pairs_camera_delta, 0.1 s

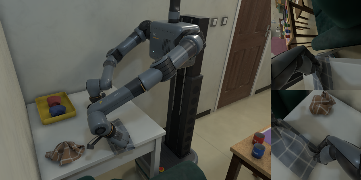R -169 179 1107, 59 63 50, -66 73 -13, 0, tips 14 44 123, 24 51 125, 6 52 126, -13 48 121. L -81 257 937, -13 37 92, -93 -37 1, 0, tips 14 -43 123, 24 -50 125, 6 -50 126, -13 -48 121. Base. Camera 1477, 0 -89 -46

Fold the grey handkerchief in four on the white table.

R: rotation rx=+0.1 ry=+0.0 rz=+0.0 grip=+1 thumb thumb_x=+8 thumb_y=+36 thumb_z=-20 index index_x=-2 index_y=-24 index_z=-12 middle middle_x=+0 middle_y=-16 middle_z=-9 ring ring_x=+0 ring_y=+0 ring_z=+0 | L: position x=+2 y=-9 z=-4 rotation rx=+0.1 ry=+0.1 rz=-0.1 thumb thumb_x=+9 thumb_y=-37 thumb_z=-21 index index_x=-2 index_y=+24 index_z=-13 middle middle_x=+0 middle_y=+14 middle_z=-8 ring ring_x=+0 ring_y=+0 ring_z=+0 | base forward=+0 left=+0 turn_left=+0.0
